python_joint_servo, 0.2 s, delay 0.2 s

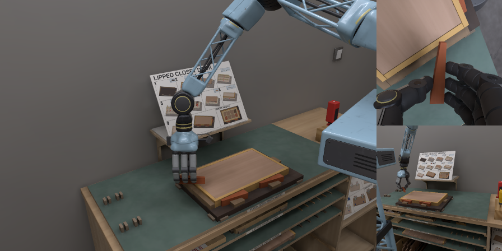R joints 19 67 36 100 -48 35 -88, 675 126 982, -12 14 -98, -64 75 18, 15, tips 0 -21 175, 30 17 178, 0 18 178, -30 19 178. Torso joints 812. Base. Camera -25 807 1610, 64 -65 -40, -72 -69 -5
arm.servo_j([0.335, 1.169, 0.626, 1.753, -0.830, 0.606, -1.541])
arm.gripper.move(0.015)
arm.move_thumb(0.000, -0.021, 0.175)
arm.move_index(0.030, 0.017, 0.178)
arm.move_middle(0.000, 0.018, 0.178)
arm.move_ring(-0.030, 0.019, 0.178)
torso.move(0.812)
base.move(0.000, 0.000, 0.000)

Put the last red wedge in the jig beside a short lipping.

arm.servo_j([0.539, 1.168, 0.650, 1.778, -0.744, 0.614, -1.599])
arm.gripper.move(0.001)
arm.move_thumb(0.000, -0.008, 0.171)
arm.move_index(0.030, 0.010, 0.176)
arm.move_middle(0.000, 0.010, 0.175)
arm.move_ring(-0.030, 0.012, 0.176)
